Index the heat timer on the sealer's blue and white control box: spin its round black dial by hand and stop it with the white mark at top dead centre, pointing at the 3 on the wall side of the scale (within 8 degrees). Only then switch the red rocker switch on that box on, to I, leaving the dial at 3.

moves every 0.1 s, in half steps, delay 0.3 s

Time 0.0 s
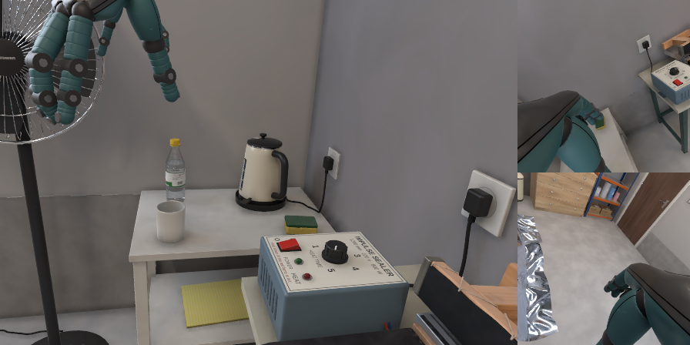C521 R468522339509600501437506423096t515488623i521606624m504606625r487607622e417424319 L438518448502599489403499475096t515512623i521394624m504394625r487393622e368475527

hold
B503500500
B511500500
B523500500
B534500500
B544500500
B553500501
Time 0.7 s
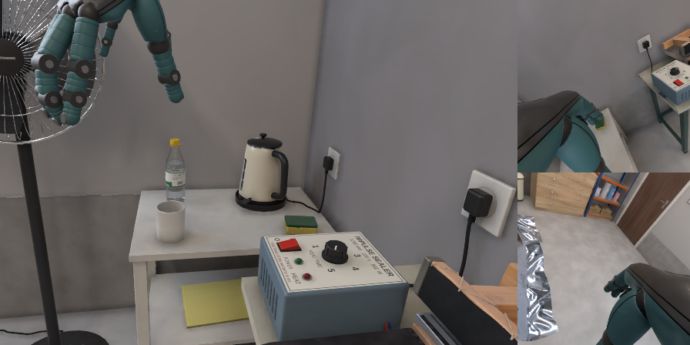C521 R472522340509600501437506423096t515488623i521606624m504606625r487607622e422424320 L442518449502599489403499475096t515512623i521394624m504394625r487393622e373475528

B560500501
B564500501
B566500500
B567500500
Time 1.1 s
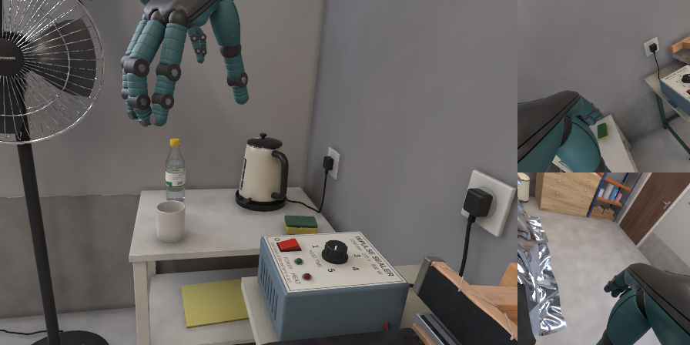C521 R494522345509600501437506423096t515488623i521606624m504606625r487607622e443424325 L463518454502599489403499475096t515512623i521394624m504394625r487393622e394475533

B566500500
B562500501
B556500501
B549500500
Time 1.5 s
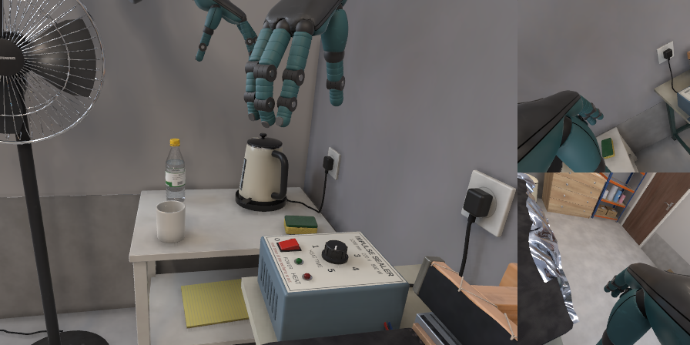C521 R519522351509600501437506422096t515488623i521606624m504606625r487607622e464424329 L488518459502599489403499475096t515512623i521394624m504394625r487393622e415475538

B541500500
B531500500
B519500500
B508500500
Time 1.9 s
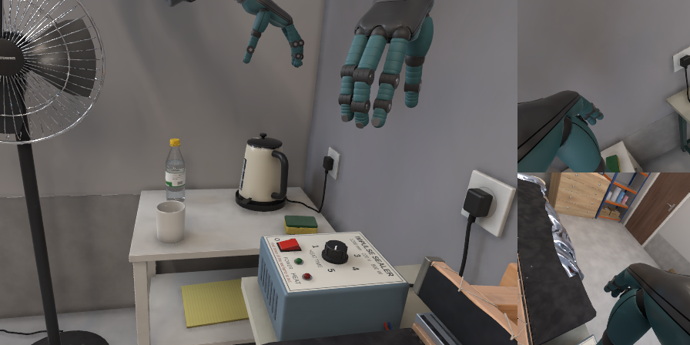C521 R544521356509600501437506422096t515488623i521606624m504606625r487607622e493424336 L513517465502599489403499474096t515512623i521394624m504394625r487393622e443475544

hold
hold
hold
hold
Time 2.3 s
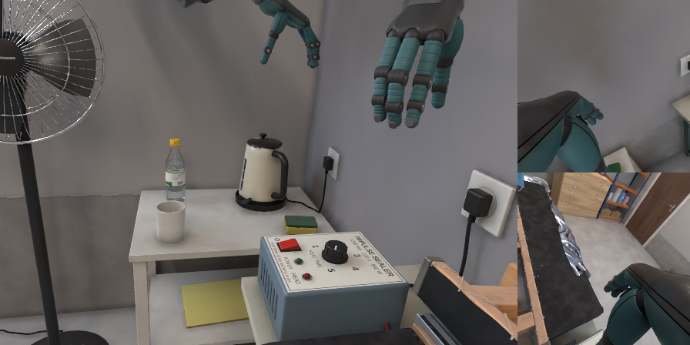C521 R549522357509600501437506422096t515488623i521606624m504606625r487607622e498424337 L518518466502599489403499474096t515512623i521394624m504394625r487393622e448475545

hold
R500504500 L500504500
R500516500e500516500 L500516500e500516500
R500532500e500534500 L500532500e500534500
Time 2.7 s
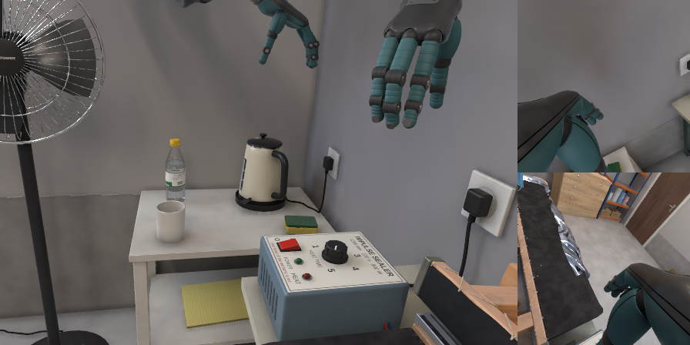C521 R549522357509600501437506422096t515488623i521606624m504606625r487607622e498424337 L518518466502599489403499474096t515512623i521394624m504394625r487393622e448475545

R498542501e500544500 L500542500e500544500
R500540500e499542498 L500540500e500542500
R500530500e499532498 L500530500e501532502
Le501516502
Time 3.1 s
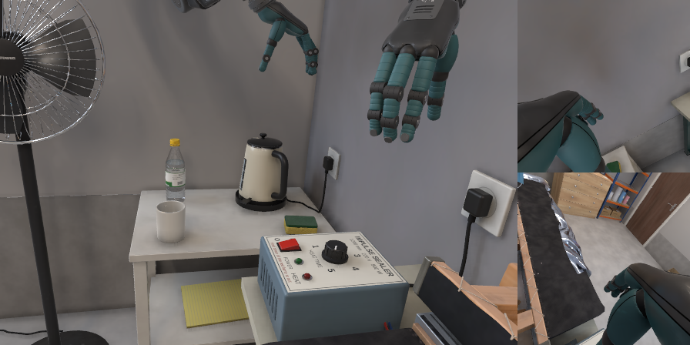C521 R549528358509600501437506422096t515488623i521606624m504606625r487607622e498430337 L518524466502599489403499474096t515512623i521394624m504394625r487393622e448481545

hold
hold
hold
R498504504500502500500t500501500i500499500m500499500r500499500
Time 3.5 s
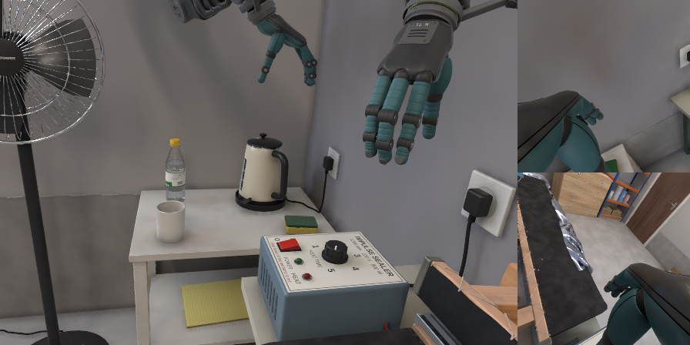C521 R549532357509600501437506422096t515488623i521606624m504606625r487607622e498434337 L518527466502599489403499474096t515512623i521394624m504394625r487393622e448485545

R490520516501514502500t500512501i500488501m500488500r500488500
R480538535503526503500t500511501i500487501
R470560552501542504500t500515501i500486501m500488500r500489500
R464574560501552504500t500506500i500495500m500490500
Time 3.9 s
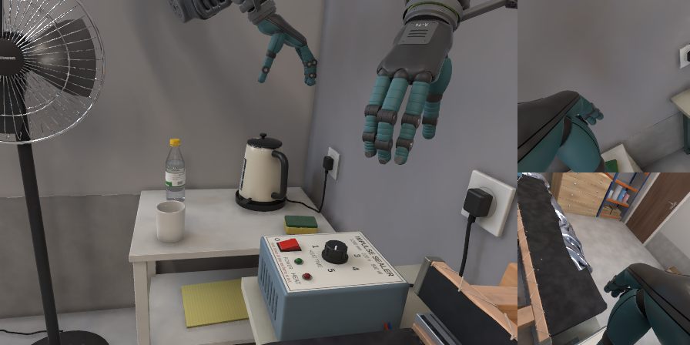C521 R548533359509600501434506425096t515491624i521602625m504604625r487604622e498435338 L518527466502599489403499474096t515512623i521394624m504394625r487393622e448485545

R464582560502558506500t500506500i500495500m500495500r500495500
R469584553504562507500t500503500m500495500r500495500
R474586543504562507500t500509500i500496500m500499500r500495500
R479582534502558506500t500501500i500500499
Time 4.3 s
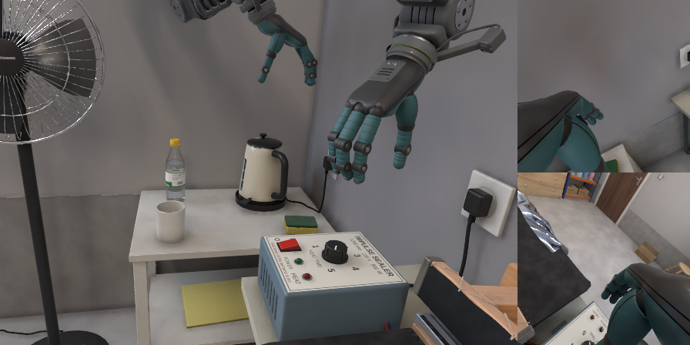C521 R542546369506600499414505448072t515503624i521590626m504590625r488593622e502442344 L518527466502599489403499474096t515512623i521394624m504394625r487393622e448485545

R485566523501548504500i500500499m500499500
R490548513501536502500t500497500i500501500
R497526505501518502500
hold
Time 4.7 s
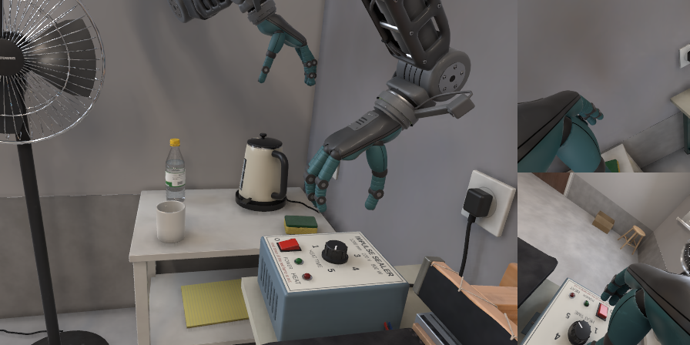C521 R536565378500600499400500494065t515508624i521587625m504588625r488588622e503457357 L518527466502599489403499474096t515512623i521394624m504394625r487393622e448485545

R503498500502500499500
R502498499
hold
R499504498t500505500i500495500m500495500r500495500
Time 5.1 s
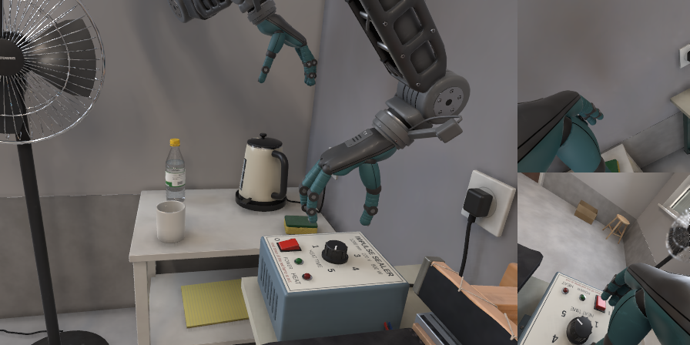C521 R536568379500600500400500503066t515506624i521588625m504587625r488588622e502459359 L518527466502599489403499474096t515512623i521394624m504394625r487393622e448485545

R500518494
R501536489i500495500m500495500r500495500
R498548491t500504500i500495500m500495500r500495500
R498552494t500504500i500495500m500495500r500495500
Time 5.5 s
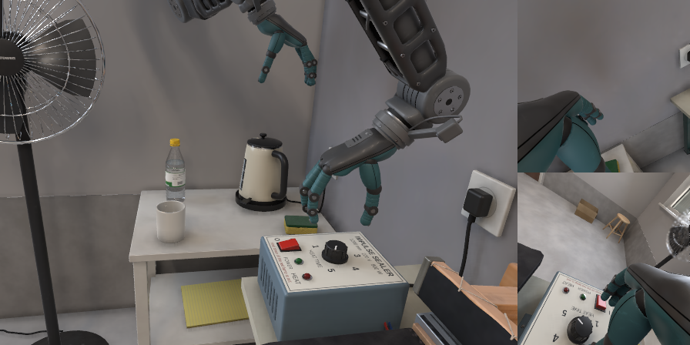C521 R536570378500600500400500503059t515509624i521584625m504584625r488584622e502460360 L518527466502599489403499474096t515512623i521394624m504394625r487393622e448485545

R500542497t500504500i500495500m500495500r500495500
R500528500t500504500i500495500m500495500r500495500
R502514499t500504500i500495500m500495500r500495500
Rt500504500i500495500m500495500r500495500
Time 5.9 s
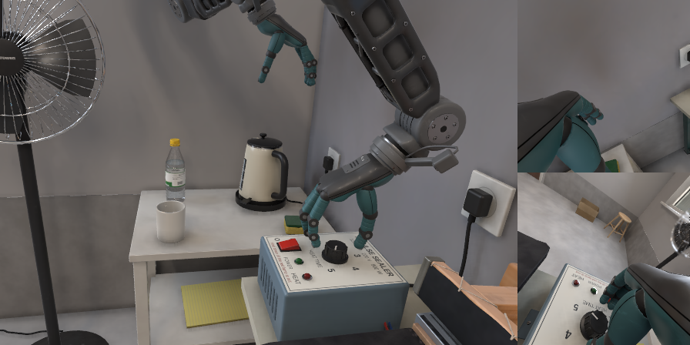C521 R536579377500600500400500503051t515513624i521579625m504579625r488579622e502466367 L518527466502599489403499474096t515512623i521394624m504394625r487393622e448485545

Rt500504500i500495500m500495500r500495500
Rt500504500i500495500m500495500r500495500
Rt500504500i500495500m500495500r500495500
Rt500505500i500495500m500495500r500495500
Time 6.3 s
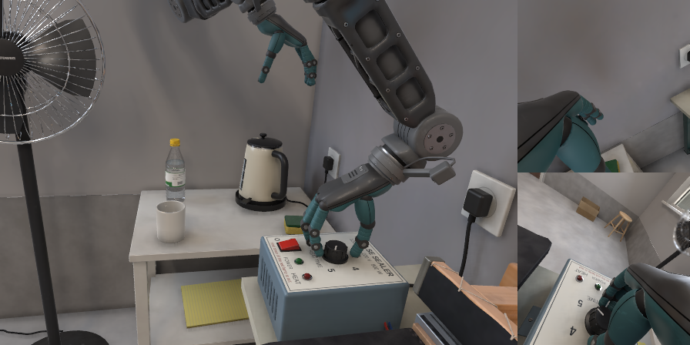C521 R536581377500600500400500502040t515518624i521573625m504573625r488573622e502469373 L518527466502599489403499474096t515512623i521394624m504394625r487393622e448485545

Rt500505500i500495500m500499500r500495500
R500500500t500505500i500499500r500495500
Rt500504499i500497499m500498499r500495500
Rt501512497i500492498m500494498
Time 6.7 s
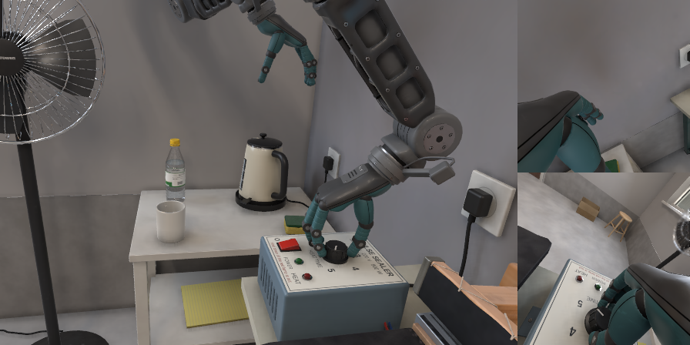C521 R536581377500600500400500502030t515523625i521568626m504568626r488567622e502469373 L518527466502599489403499474096t515512623i521394624m504394625r487393622e448485545

Rt501517496i500488497m500492498
Rt501516496
Rt501517496m500492498r500499500
hold
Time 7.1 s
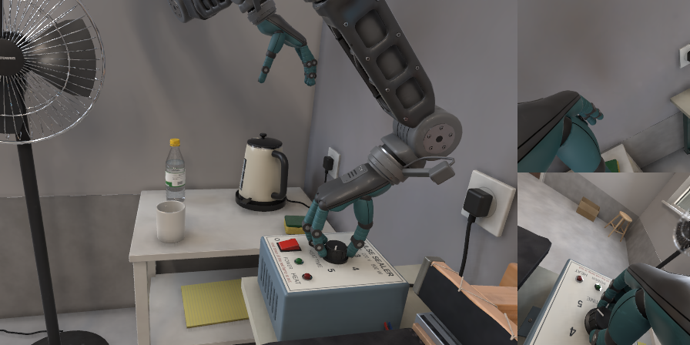C521 R536581377500600500400500502028t515524624i521567625m504568626r488562622e502469373 L518528466502599489403499474096t515512623i521394624m504394625r487393622e448485545

R500500500500498500500
R500500500500482500500
R501500502500462500500
R501500502500440500500t500518495i499489497
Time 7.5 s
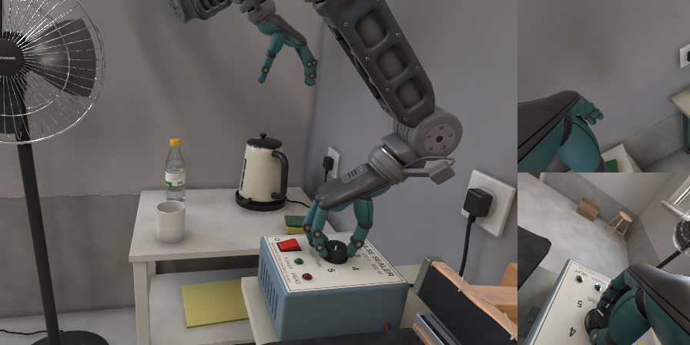C521 R536581377500600500400500502027t515525624i522566625m503568626r488561622e502469373 L518527466502599489403499474096t515512623i521394624m504394625r487393622e448485545

R502500499499424498500t499520494i499488496m501492497
R503500500499418498500t499523493i499486496m501491496
R501500502500418500500t499520494i499487496
R501500502500418500500t498516496i499490497m501492497
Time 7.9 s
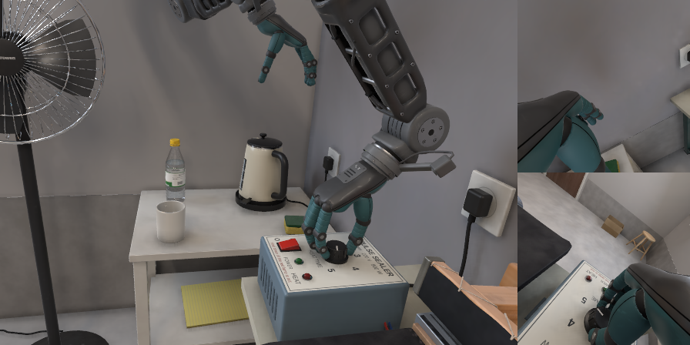C521 R536581377500600500407500462027t517525624i522567625m503567626r488561622e503467372 L518527466502599489403499474096t515512623i521394624m504394625r487393622e448485545

R501500502500418500500
R501500502502420499500t498518495i499488497m502491497
R500500503502420499500t499521493i499487496
R500500503499418498500t499523493i499485496m502490496e510474484
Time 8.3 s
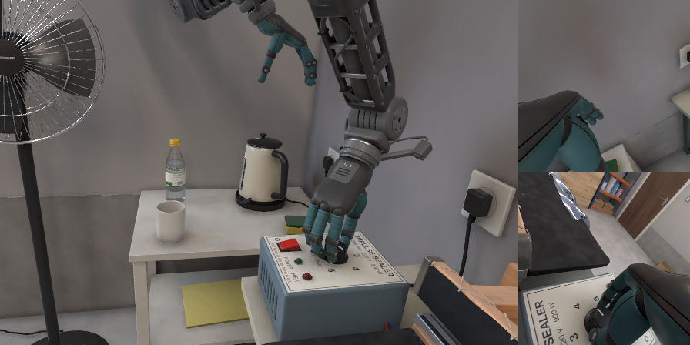C521 R536581377499600500446499416027t516525624i521567625m503568626r488561622e505463368 L518527466502599489403499474096t515512623i521394624m504394625r487393622e448485545

R501500502499418498500t499520494i499487496
R501500502502420499500t499521494i499486496
R500500503502422499500t500519494i499487496
R500500503500436500500t500517496i499489497m501490497
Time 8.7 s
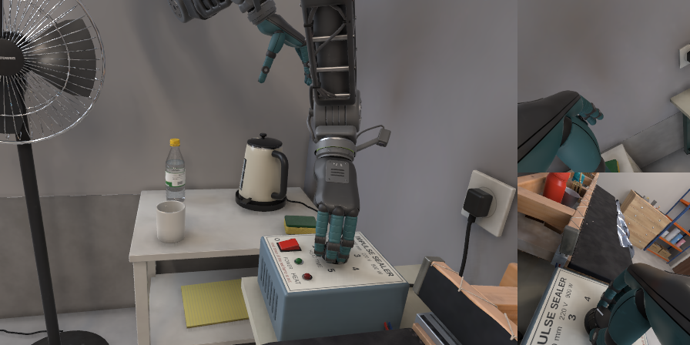C521 R536581377500600499504499400027t515526624i521567626m504568626r488561622e506458364 L518527466502599489403499474096t515512623i521394624m504394625r487393622e448485545

R500500503500456500500t500515496m501491497
R498500501500478500500t500518495i499488496m500490496
Rt501520494i499486496m501489496
Rt500523493i499485496
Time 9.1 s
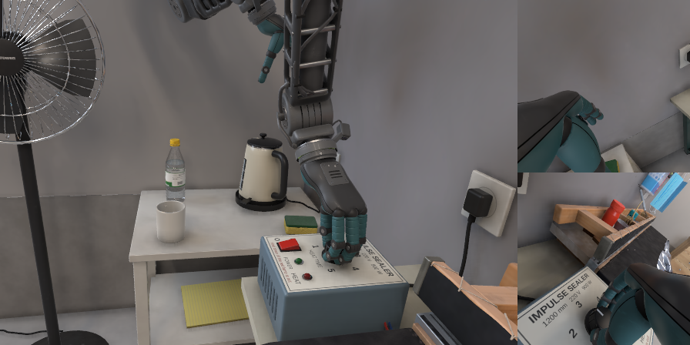C521 R536581377500600499547499412027t515525624i521567626m504568626r488561622e507455361 L518527466502599489403499474096t515512623i521394624m504394625r487393622e448485545

hold
Rt500517495i499489497m501491497
R500500500503504500500t500506499i500496499m500497499
R500502500503506500500t500499500i500501500m500501500r500501500
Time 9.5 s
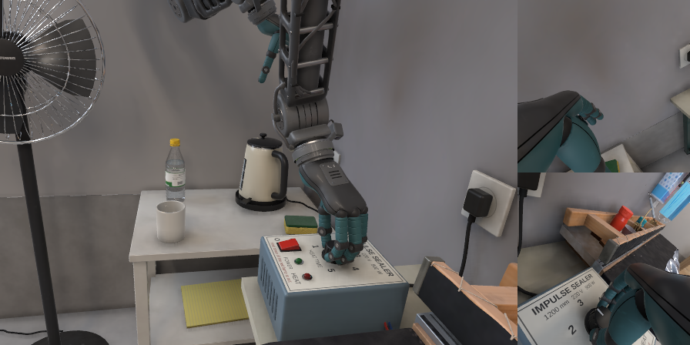C521 R535581377500600499552499415027t516526624i521567626m504568626r488561622e507454360 L518527466502599489403499474096t515512623i521394624m504394625r487393622e448485545

R500500500t500497500i500503500m500503500r500504500
R500494500t500495500i500505500m500506500r500506500
R500478497t500491500i500509499m500509499r500511500
R499464498496500498500t500494500m500506499r500511500
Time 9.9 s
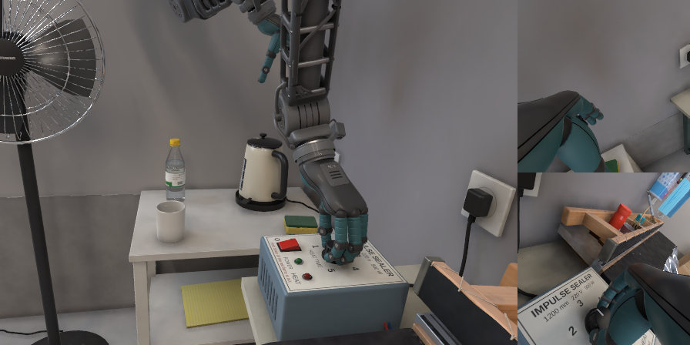C521 R536581377500600500550500413030t515524624i521569626m504570626r488562622e506454360 L518527466502599489403499474096t515512623i521394624m504394625r487393622e448485545

R493460504486502493500t500497500i500504500m500503499r500510500
R479462513474504485500
R459468522465504480500m500499500
R442480528458502478500i500499500
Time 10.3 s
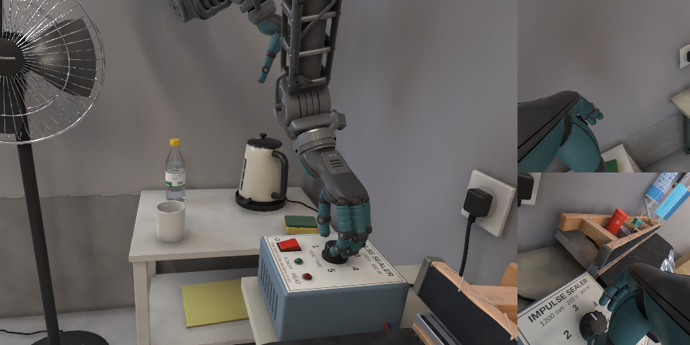C521 R535575377502600496549495413045t515517624i521577625m504577625r488574622e507451358 L518527466502599489403499474096t515512623i521394624m504394625r487393622e448485545

R435498529456504477500
R437516530456504477500
R451528523462504480500
R470530515470502483500
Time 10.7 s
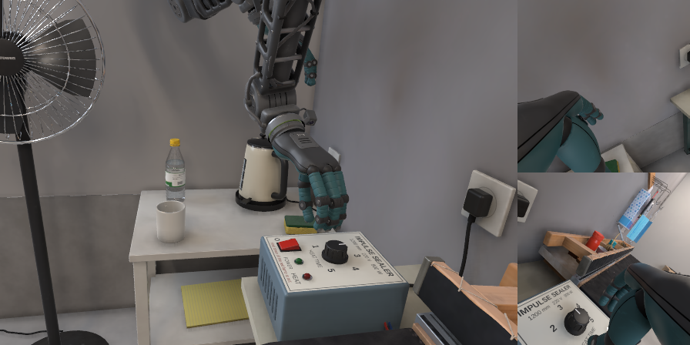C521 R525570381517593468544464418044t515517624i521576626m504576625r488577622e507460369 L518527466502599489403499474096t515512623i521394624m504394625r487393622e448485545

R488518505481502490500
hold
R502502499500500500500
hold
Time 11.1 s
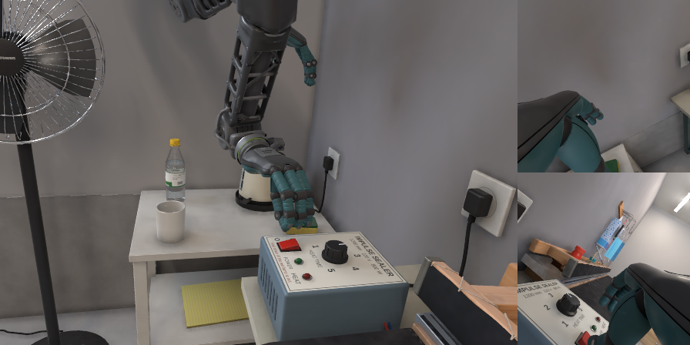C521 R518575383527581448537441428044t515517624i521576625m504576625r488577622e500473384 L518528466502599489403499474096t515512623i521394624m504394625r487393622e448485545

R500500500i500501500
Rt515506501i500510500m500505501r500501500
Rt541528493i502531496m500521503r499512501
Rt552549477i504555481m500545498r498534498
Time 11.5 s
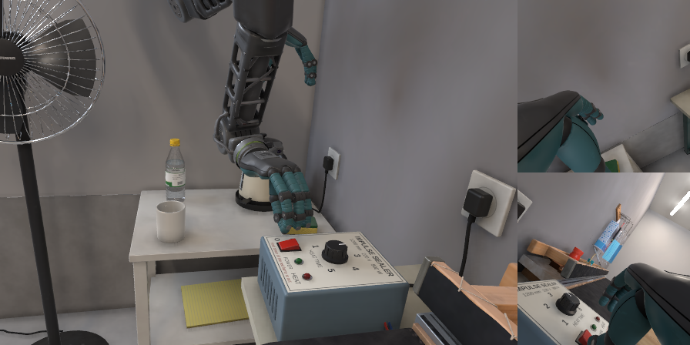C521 R518575383527581448537441428044t515517624i521576625m504576625r488577622e500474385 L518527466502599489403499474096t515512623i521394624m504394625r487393622e448485545

Rt538565460i505551476m500561485r496553487
Rt500566454i504537476m501550480r496553476
Rt486545467i502515487
Rt489519485i500504496m501511491r499510492
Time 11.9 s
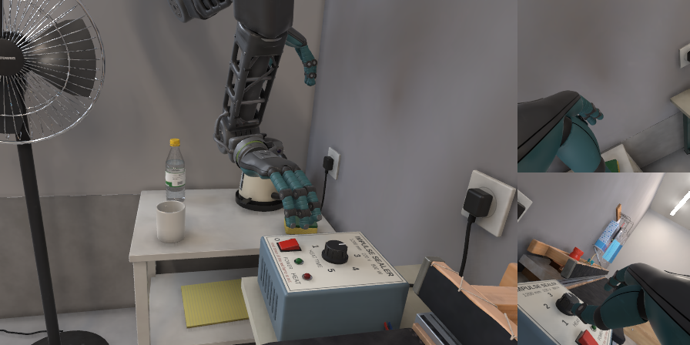C521 R519575383527581448537441428048t569560606i525627612m504619625r486609621e500473385 L518527466502599489403499474096t515512623i521394624m504394625r487393622e448485545

Rt496501500i496489510m500499500r500499501
Rt499485510i491461525m499458517r501477515
Rt490471514i491429527m500411502r504428512
Rt478459509i496418514m502405466r506405477
